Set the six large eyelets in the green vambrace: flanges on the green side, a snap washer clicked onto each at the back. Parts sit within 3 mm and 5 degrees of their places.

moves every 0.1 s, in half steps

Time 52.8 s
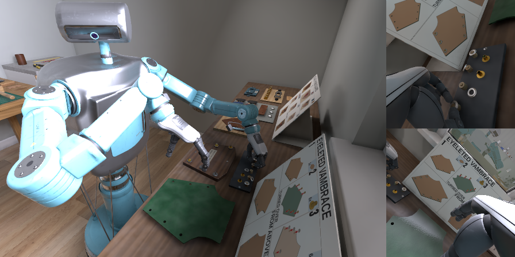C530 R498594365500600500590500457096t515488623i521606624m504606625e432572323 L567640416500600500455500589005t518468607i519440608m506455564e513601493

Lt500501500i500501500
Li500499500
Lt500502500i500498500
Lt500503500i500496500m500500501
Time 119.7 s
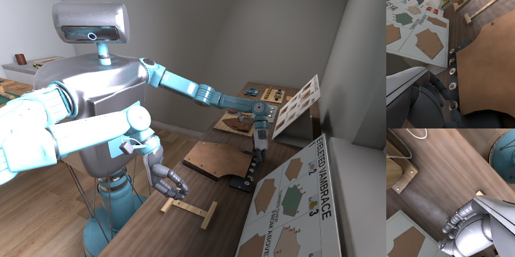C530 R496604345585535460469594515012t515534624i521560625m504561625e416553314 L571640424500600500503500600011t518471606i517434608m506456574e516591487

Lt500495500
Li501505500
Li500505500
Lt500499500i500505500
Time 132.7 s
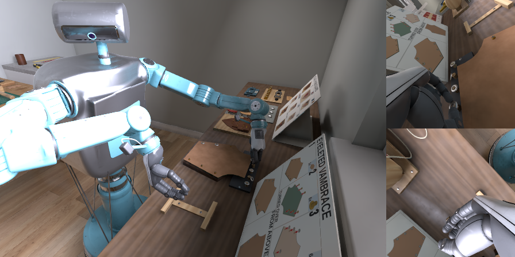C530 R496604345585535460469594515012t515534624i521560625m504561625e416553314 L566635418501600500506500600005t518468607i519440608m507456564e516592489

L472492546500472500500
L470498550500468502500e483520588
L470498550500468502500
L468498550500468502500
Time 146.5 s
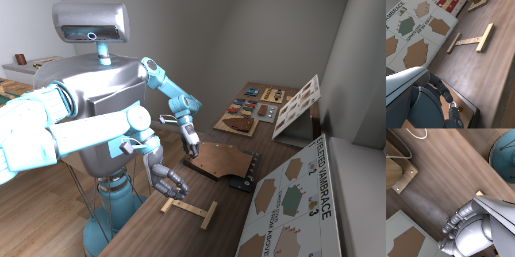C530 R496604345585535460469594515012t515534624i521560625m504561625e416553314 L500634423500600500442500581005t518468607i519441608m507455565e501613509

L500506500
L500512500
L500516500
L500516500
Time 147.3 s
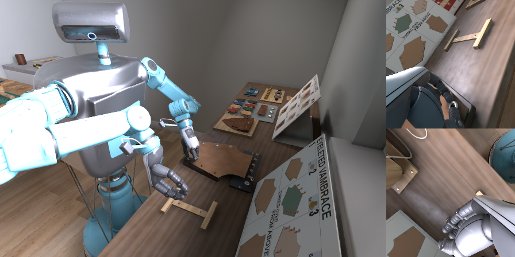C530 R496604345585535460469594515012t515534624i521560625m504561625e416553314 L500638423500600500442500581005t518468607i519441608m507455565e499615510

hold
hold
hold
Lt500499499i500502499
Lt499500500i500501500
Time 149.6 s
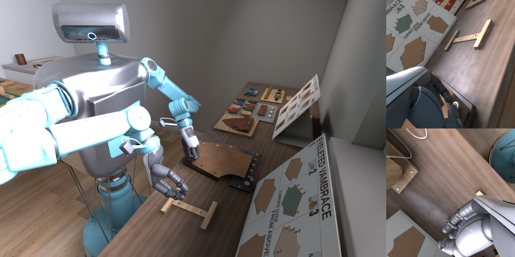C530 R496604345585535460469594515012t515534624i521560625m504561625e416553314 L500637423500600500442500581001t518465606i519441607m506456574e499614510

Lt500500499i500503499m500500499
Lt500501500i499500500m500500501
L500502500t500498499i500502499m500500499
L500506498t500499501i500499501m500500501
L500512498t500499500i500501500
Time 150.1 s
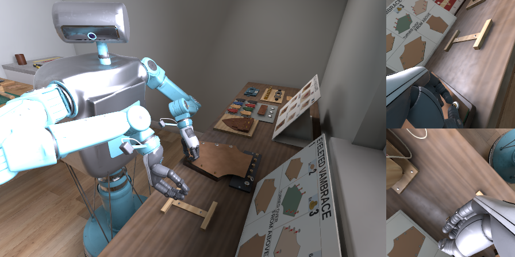C530 R496604345585535460469594515012t515534624i521560625m504561625e416553314 L500638423500600500442500581001t518466606i519443607m506457573e499615510

L500514500t500497499i500503499m500500498
L500516502t500499500i500499501m500500501
L500522502500500500500m500500501
L500524502i499497502
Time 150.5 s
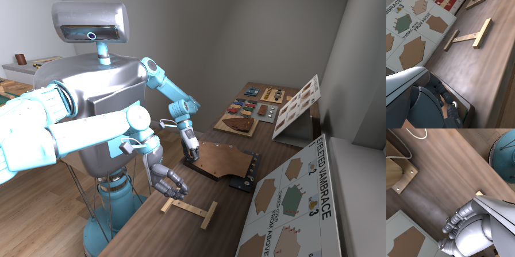C530 R496604345585535460469594515012t515534624i521560625m504561625e416553314 L500639422501600499442501581000t518464605i519444606m506457573e498615511

Lt500500503i499497503
L500516502t500501502i499498502
L500508502t501499501i500501501m500500498
L500504502t500498501m500500497
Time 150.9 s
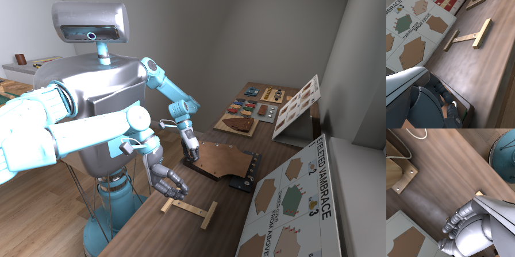C530 R496604345585535460469594515012t515534624i521560625m504561625e416553314 L500639422500600499442501581000t518464604i519443606m506457574e498615511

hold
Lt500498500i500502500m500500497
Lm500500497
Lt500500501i500500501m500500497
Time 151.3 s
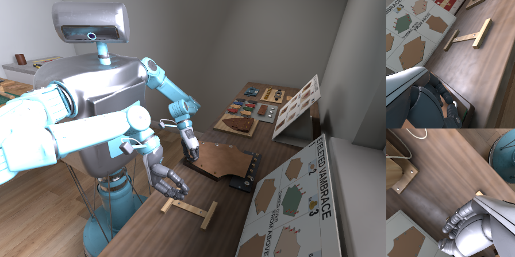C530 R496604345585535460469594515012t515534624i521560625m504561625e416553314 L500639422500600500442501581000t517463605i519444606m506457570e499615511

hold
L500502500t500500501i500500501m500500501
L500498500t500501500i500499500m500500502
L500490500t500502500i500498500
L504484498t500503500i500497500
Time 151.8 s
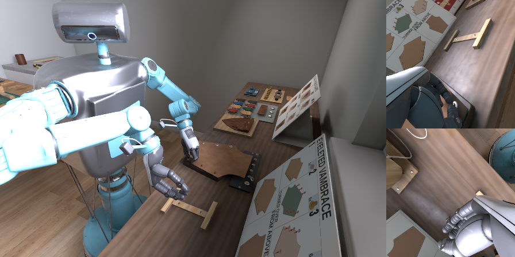C530 R496604345585535460469594515012t515534624i521560625m504561625e416553314 L500638423500600500442500581000t517464605i519443606m506457570e499615510

L520482490500498500500t500508502i499491501m500500502
L538484478500496500500t500508502m500500502
L562490463500494500500m500500503
L580496451500490500500t500503499i499497500
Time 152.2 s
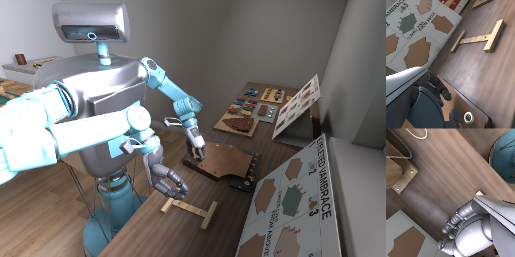C530 R496604345585535460469594515012t515534624i521560625m504561625e416553314 L507635418500600500440500580011t517471607i518435607m506457573e502613505

L588500447500488500500t500501499e524482450
L588500445500488500500e522480448
L588500447500486498500e518480446
L588498447498486498500
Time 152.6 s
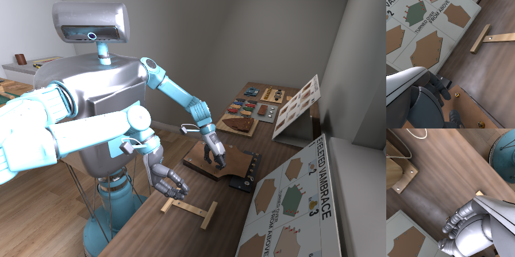C530 R496604345585535460469594515012t515534624i521560625m504561625e416553314 L526635406500600501433499574012t517472606i517434607m506457574e506609494

L588500447498486498500
L590500445498488498500
L590500445500488498500
L584502449500488498500
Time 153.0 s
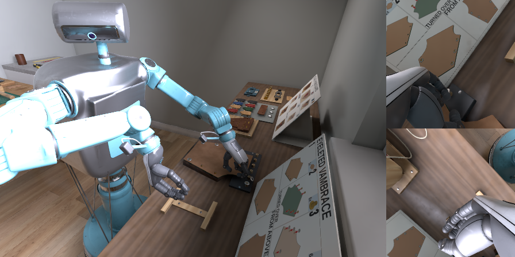C530 R496604345585535460469594515012t515534624i521560625m504561625e416553314 L544635395499600501426499568012t517472606i517433607m506457574e508603480

L562510463498492498500
L538516478498496498500
L518518490
L506518496
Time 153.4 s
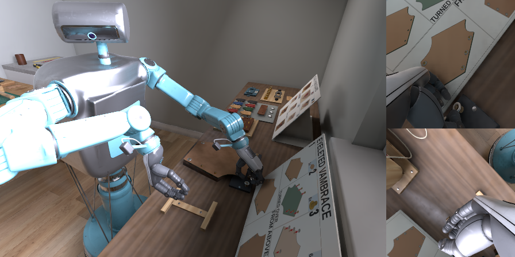C530 R496604345585535460469594515012t515534624i521560625m504561625e416553314 L554638389500600500424500565012t517472606i517433607m506457574e508600472

L500516500
L500510500
hold
L500502500
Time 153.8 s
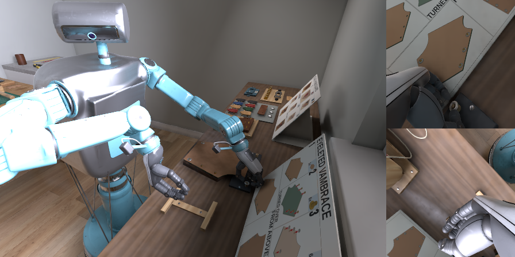C530 R496604345585535460469594515012t515534624i521560625m504561625e416553314 L554640389500600500424500565012t517472606i517433607m506457574e508601472

hold
hold
Lt500495500i500504500
hold
Li500504500
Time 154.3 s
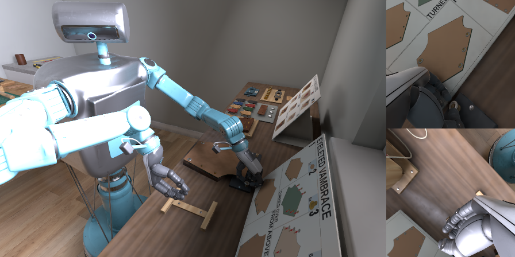C530 R496604345585535460469594515012t515534624i521560625m504561625e416553314 L554640389500600500424500565008t517469606i518436607m506457574e507601472

Li500505500
hold
Lt500503500i501505500
Lt500502500i500501500
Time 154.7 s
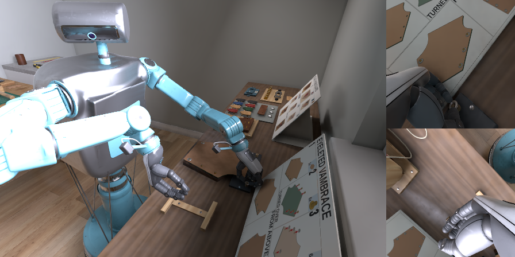C530 R496604345585535460469594515012t515534624i521560625m504561625e416553314 L554640389500600500424500565005t517469606i518441608m506457574e507601472

Lt500499499i500501499m500500499
Lt500498499m500500497
Lt500498499i500501499
Li500502500m500500497
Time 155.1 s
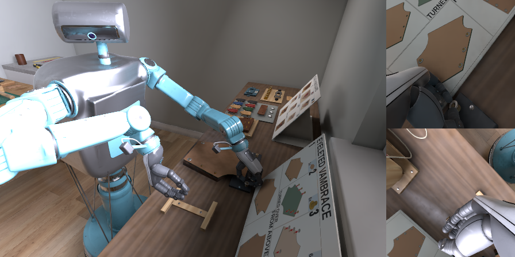C530 R496604345585535460469594515012t515534624i521560625m504561625e416553314 L554640389500600500424500565005t517468606i518440607m506457571e507601472

Lm500500497
hold
hold
L500498500
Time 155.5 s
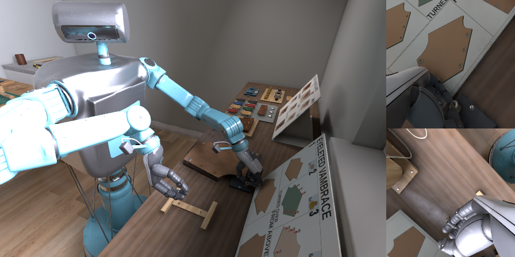C530 R496604345585535460469594515012t515534624i521560625m504561625e416553314 L554640389500600500424500565005t517468606i518440608m507457569e508601472

L500492500
L500486500
L496482502
L484480508t501498500i501503499
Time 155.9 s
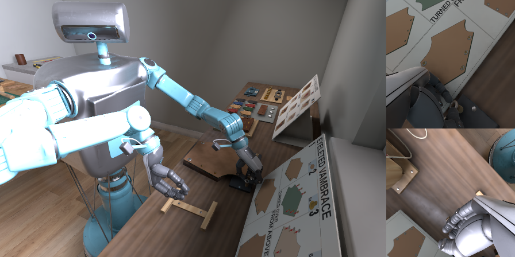C530 R496604345585535460469594515012t515534624i521560625m504561625e416553314 L553637389500600500424500565005t517468606i518440608m507457569e508600472

L468478518i501503498
L446484530m500499499e502516542
L430492539i500503498e498524552
L420498545t500497498
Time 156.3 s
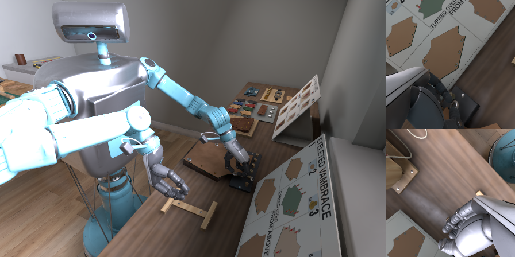C530 R496604345585535460469594515012t515534624i521560625m504561625e416553314 L541634396501600499424501565005t518468607i518441608m507456568e508604480

L418498545i501504498m500500498
L418498545t500496498i501504498
L420498545m500500498
L420498545m500500498
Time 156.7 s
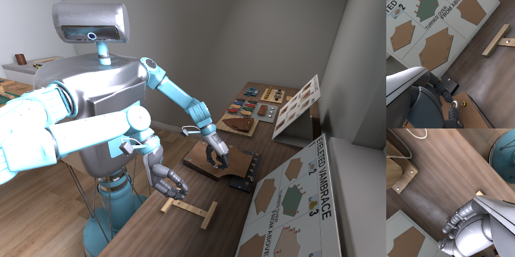C530 R496604345585535460469594515012t515534624i521560625m504561625e416553314 L524633406501600499424501565005t518468607i519441608m507456566e505610490

L422498543
L440498532e492510522
L462500520
L482504510
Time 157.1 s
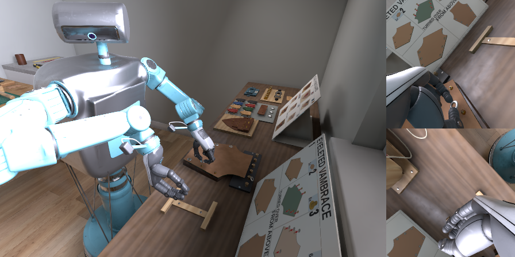C530 R496604345585535460469594515012t515534624i521560625m504561625e416553314 L513633412500600499424501565005t518468607i519441608m507456564e503613495

L494508504
hold
hold
hold
L500506500
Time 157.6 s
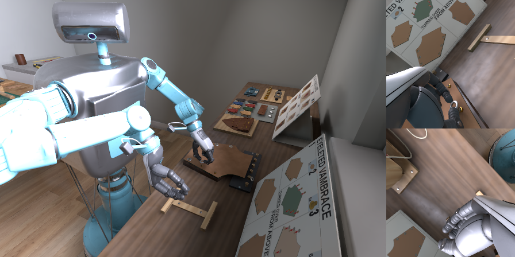C530 R496604345585535460469594515012t515534624i521560625m504561625e416553314 L513634412500600500424500565005t518468607i519441608m507456564e503613496

L500514500
L500518500
L500518500
L500514500
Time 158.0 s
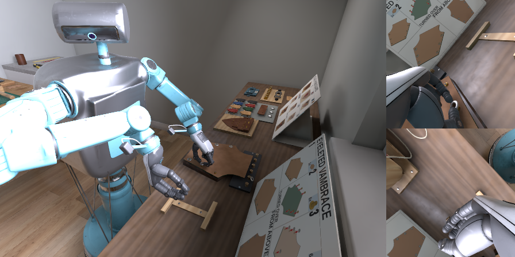C530 R496604345585535460469594515012t515534624i521560625m504561625e416553314 L513637412500600500424500565005t518468607i519441608m507456564e502614497

L500512500
L500508500
L500508500
hold
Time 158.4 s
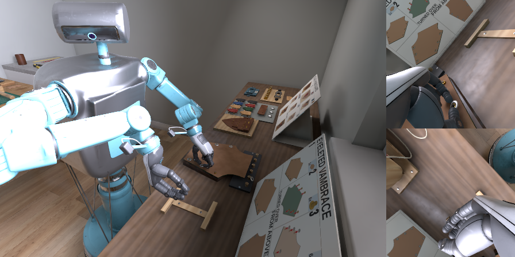C530 R496604345585535460469594515012t515534624i521560625m504561625e416553314 L513639412500600500424500565005t518468607i519441608m507456564e501615497

hold
Lt500497498i500503499
Lt500499500i500501500
Lt500501500i500499500
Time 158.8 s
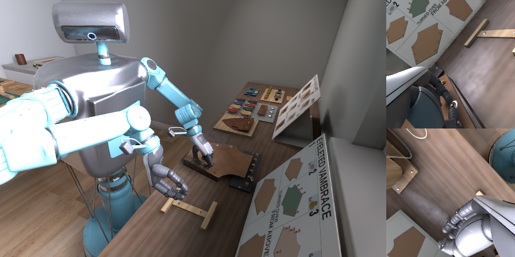C530 R496604345585535460469594515012t515534624i521560625m504561625e416553314 L513639412500600500424500565005t517468607i518441608m507456564e501615497

Lt500502500
Lt500503501i500497500
Lt500502500
Li500497500m500500502
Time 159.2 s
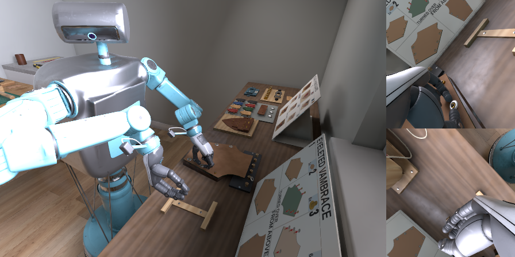C530 R496604345585535460469594515012t515534624i521560625m504561625e416553314 L513639412500600500424500565009t517470607i518438608m507456564e501615497

Lt500500499m500501506
L500498500t500499500m500500506
L498494500t500499500i499500500m500500506
L498490498m500500504
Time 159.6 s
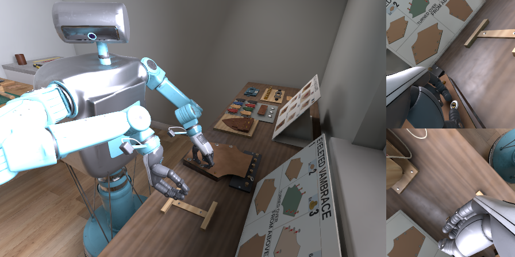C530 R496604345585535460469594515012t515534624i521560625m504561625e416553314 L513638412500600500424500565008t517470607i518437608m507456571e501615497

L498492498m500500503
hold
Lm500500501
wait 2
Lt500495500i501505500
hold
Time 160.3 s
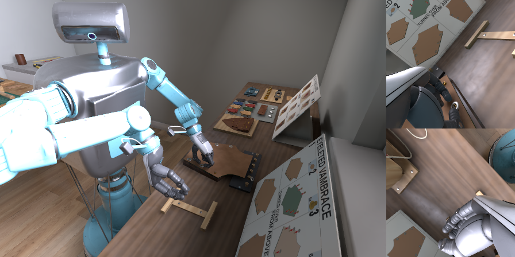C530 R496604345585535460469594515012t515534624i521560625m504561625e416553314 L513638412500600500424500565007t517469607i518437608m507457574e501615497

Lt500499499i500501499
Lt500498499i500502499m500500499
Lt500499500i500501500m500500501
Lt500501500i500502500m499500500
Lt501499499i501504499m500500497
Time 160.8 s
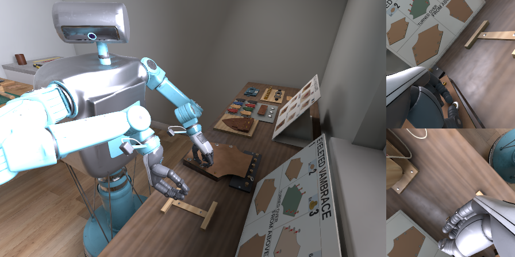C530 R496604345585535460469594515012t515534624i521560625m504561625e416553314 L513638412500600500424500565002t517466606i518441607m506457574e501615497

Lt500501500i500501500m500500501
Lt500498499i500502499m500500499
L500506500t500499501i500498501m500500502
L500510500i500499501
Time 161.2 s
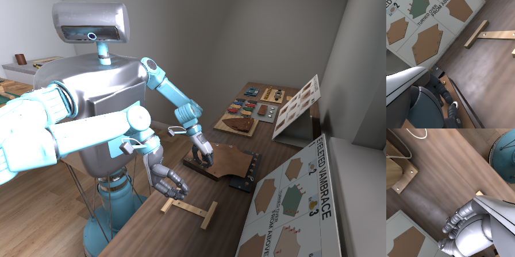C530 R496604345585535460469594515012t515534624i521560625m504561625e416553314 L513638412500600500424500565000t518464606i519442607m506457573e501615497

L500514500
L500516500
L500522502
L500526502t500500501i499499501
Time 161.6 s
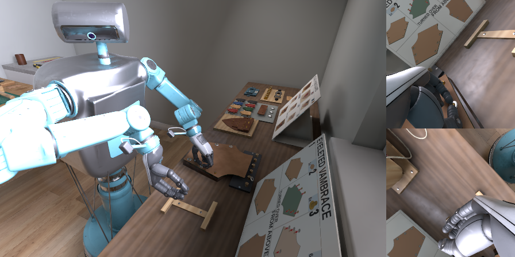C530 R496604345585534460469594515012t515534624i521560625m504561625e416553314 L513639412501600499424501565000t517464605i519443606m506457574e501615497

Li499498502
L500518502
L500510502t501499501i500500501
L500504502t501498500i500502500m500500497
